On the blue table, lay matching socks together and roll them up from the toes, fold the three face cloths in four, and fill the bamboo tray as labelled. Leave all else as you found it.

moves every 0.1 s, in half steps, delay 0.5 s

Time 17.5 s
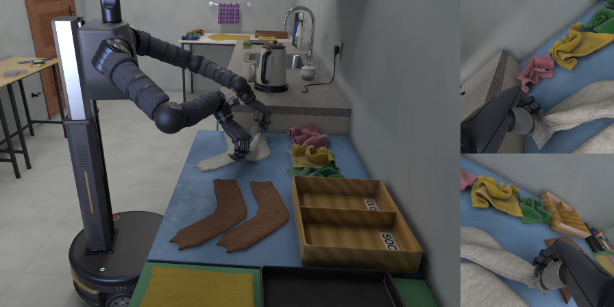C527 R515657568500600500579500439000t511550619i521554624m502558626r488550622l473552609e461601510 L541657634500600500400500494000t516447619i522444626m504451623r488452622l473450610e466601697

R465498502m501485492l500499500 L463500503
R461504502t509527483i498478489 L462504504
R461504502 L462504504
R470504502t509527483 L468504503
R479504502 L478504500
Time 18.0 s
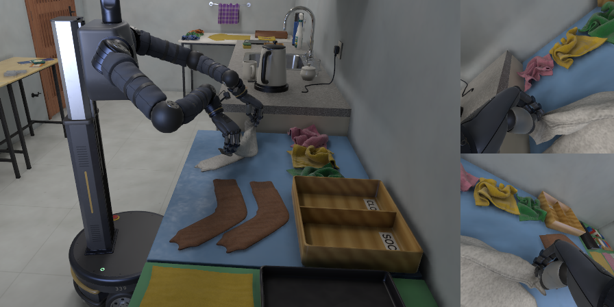C527 R506652569501600500579499439000t512550620i521554625m504558627r488550622l473552609e459600507 L531652635500600500400500494000t516447619i523445626m504451623r488452622l473450610e464600704

R487504502r500499500 L489504501
L496502502
hold
hold
hold
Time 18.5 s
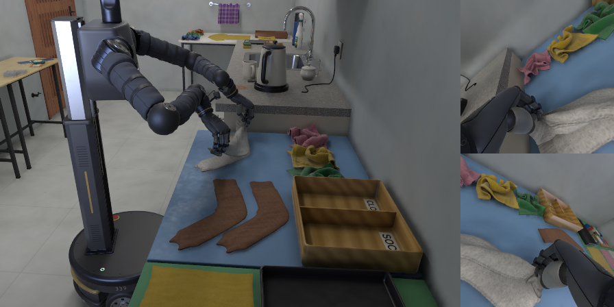C527 R496653569500600500579500439000t511550619i521554625m502558627r488549622l473551609e457601506 L522653636500600500400500494000t516447619i523445626m504451623r488452622l473450610e462602708

R496502500 L496504500
R489508501 L488508499
R480516501 L480514501
R477520503 L479518502
R479522502 L479522502
R480522501 L480522501
R483524502 L483524502
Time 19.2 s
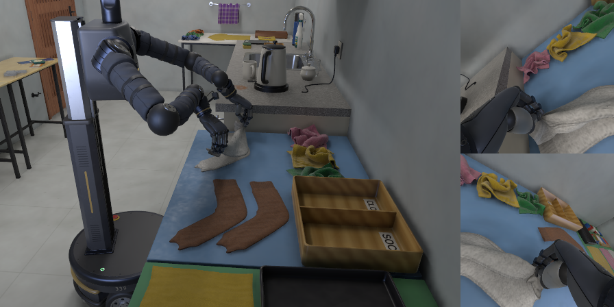C527 R495654569500600500579500439000t511550619i521554625m502558627r488549622l473551609e457602506 L521654636500600500400500494000t516447619i523445626m504451623r488452622l473450610e461603708

R486526503e498506501 L485526501e494508505
R487528502 L487528502
R491526500 L492526502
R491524500 L494524501
R496516500 L496518500
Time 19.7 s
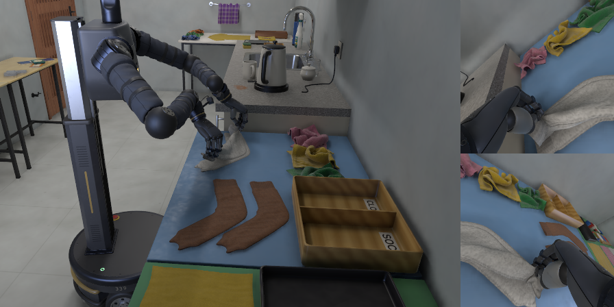C527 R490660570500600500579500439000t511550619i521554625m502558627r488549622l473551609e455605506 L515660636500600500400500494000t516447619i523445626m504451623r488452622l473450610e459606710

R497510499 L496510500
hold
L500500500
hold
Lt504476485
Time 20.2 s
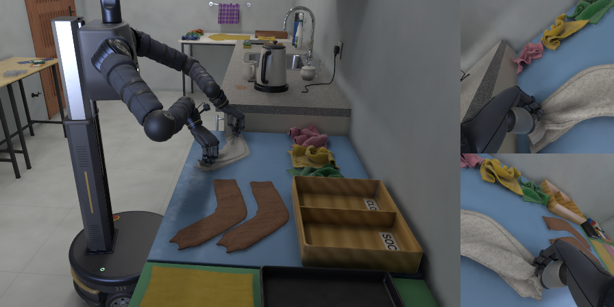C527 R487666570500600500579500439000t511550619i521554625m502558627r488549622l473551609e454607507 L513666636500600500400500494000t516447619i523445626m504451623r488452622l473450610e457609710

Rt508518490i498486493m503491495r499506501l498505501 Lt503486492i497516493m501500499r499494501l498495501
Rt505491501i499506499m502507498r499515501l497516502 Lt500513503i498497499m500485502r499485501l496483502
Rt504467505i500523501m502515499r499526501l499524501 Lt499533505i499483500m500474502r499474501l499471500
Rt505461506m501520499r500526499l501524499 Lt499536506i500482500r500474499
Rt504465503i501522500m500517499r501517498 Lt499531503i500480500m500483501r501483499
Rt501486500i500509499m500509499r501508498l502509498 Lt500515500m500490500r501491499l502493499
Rt500497500m500503500 Ll501496499
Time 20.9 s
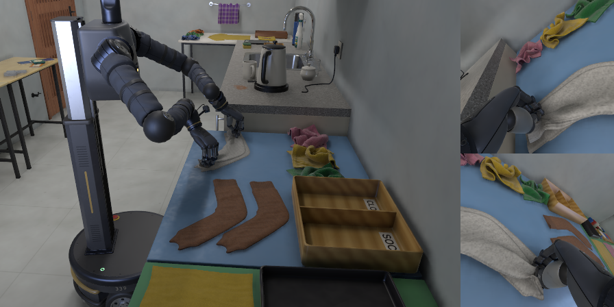C527 R487667570500600500579500439000t511551619i520554625m503559627r487552623l471554610e454608507 L512667636500600500400500494000t516446619i522443626m504450623r487449622l472447610e457609710

Rt499502500 Lt500502500m500497500
hold
hold
hold
R500484500500498500500 L500482500
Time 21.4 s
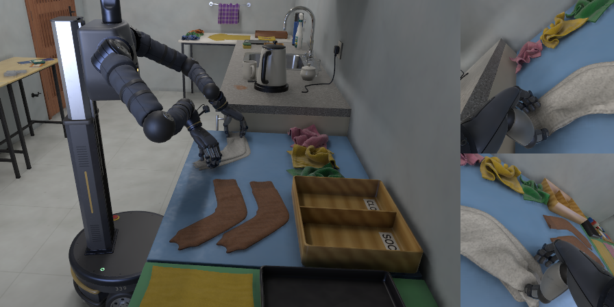C527 R487667570500600500579500439054t516511624i521581625m504580625r487580621l472581609e454608507 L512667636500600500400500494050t515486624i521421625m504421625r487420622l472419610e457609710

R500470500500496500500 L497464499
R500462500500492500500 L495446498
R498458501501486502500 L490436498e512468510
R497462499500478500500 L487434500
R499470498500472500500 L482438505
R499476498500470500500 L474442506
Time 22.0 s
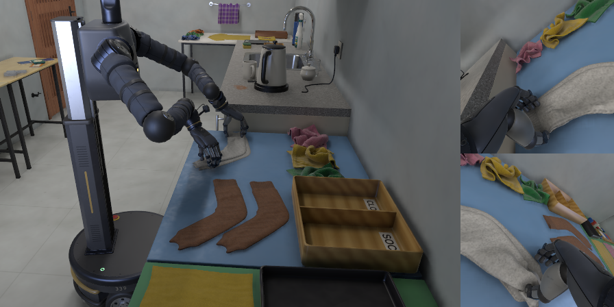C527 R487664570500600500580500440053t515513624i521581625m504581625r487580621l473583609e454606506 L512663636500600500400500494052t515487624i521420625m504419625r487419622l472417609e457608710

R497478499500470500500 L471444508
R497482499500470500500 L469448509
R497484499500470500500 L467452510e501476515
R497488499500470500500 L465458511
R497490499500470500500 L467464510
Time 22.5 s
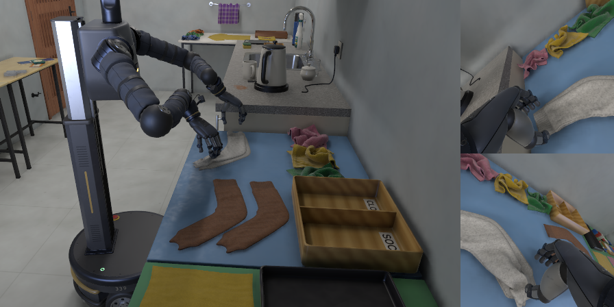C527 R487655570500600500591500459053t515513624i521581625m504581625r487580621l473583609e451599501 L508646637500600500400500494052t515487624i521420625m504419625r487419622l472417609e459601713

R496494497500470500500 L468470512
R496498497502468499500 L470476515
R496500497503468501500 L472480519500502500500
R496500497500470500500 L472482524
R497500499500470500500 L473484530
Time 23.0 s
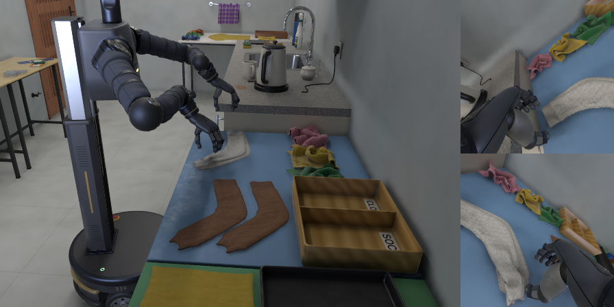C527 R486651570500600499599500483053t515513624i521581625m504581625r487580621l473583609e445592494 L500635639500600500400500494052t515487624i521420625m504419625r487419622l472417609e459596718

R496500500500470500500 L473486536501502502500
R495498498500470500500 L474486540
R495500496500470500500 L474486545500502500500e466482547
R495500496502470499500 L475488551
R494500496502470499500 L475488556
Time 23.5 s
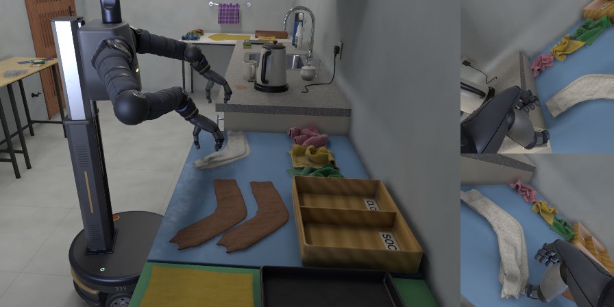C527 R485651569500600500599500513053t515513624i521581625m504581625r487580621l473583609e437586489 L491629644501600500400501494052t515487624i521420625m504419625r487419622l472417609e455594724

R494498496500470500500 L475490557500502500500
R494500496498470501500 L477492561
R494500496501470502500 L476494564
R494500496501470502500 L477496565501502502500
R496500497500476500500 L483498554
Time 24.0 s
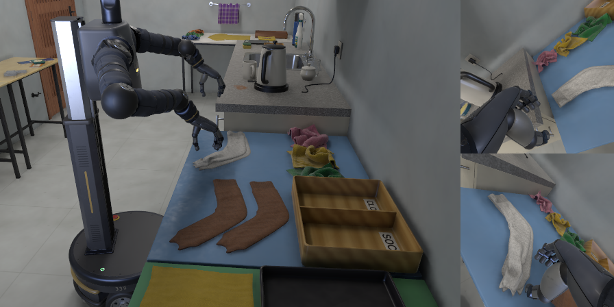C527 R484651568500600500590500544053t515513624i521581625m504581625r487580621l473583609e431580486 L484625658500600500400500496052t515487624i521420625m504419625r487419622l472417609e445590737

R497500499500482500500 L490498539
L498500521
R499500498500498500500
R499500498
hold
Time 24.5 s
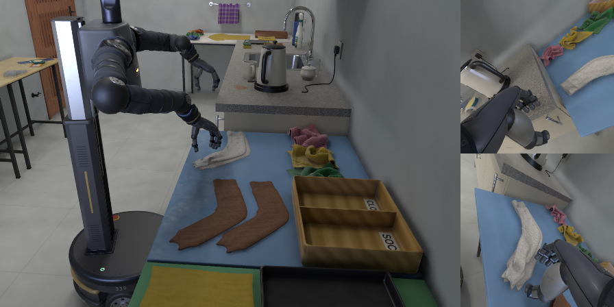C527 R482651567500600500576500565053t515513624i521581625m504581625r487580621l473583609e427577484 L478623674500600500400500497052t515487624i521420625m504419625r487419622l472417609e425585750

hold
hold
R496508506502502499500t500504500i500498500m500499500r500498500l500497500
R492516511503504496500t501516498i500492500m500496499
R488524515503506496500t500506500i500497500m500498500
